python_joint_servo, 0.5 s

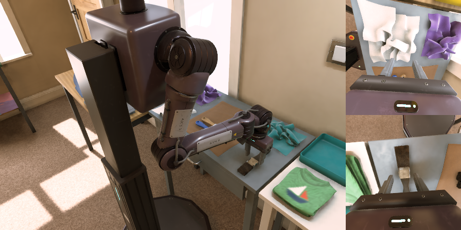R joints -23 -5 12 115 -5 -91 -9, 328 -276 843, 0 0 -100, -1 100 0, 56. L joints -22 -3 7 123 -42 -87 -56, 362 209 898, 21 0 -98, 98 -1 21, 50. Torso joints 847. Base. Camera -316 -679 1613, 45 67 -59, 78 -62 -10
right.servo_j([-0.396, -0.090, 0.205, 1.999, -0.084, -1.588, -0.153])
right.gripper.move(0.056)
left.servo_j([-0.391, -0.051, 0.129, 2.139, -0.739, -1.521, -0.976])
left.gripper.move(0.050)
torso.move(0.847)
base.move(0.000, 0.000, 0.000)

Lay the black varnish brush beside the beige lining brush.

right.servo_j([-0.394, -0.085, 0.200, 1.970, -0.083, -1.562, -0.149])
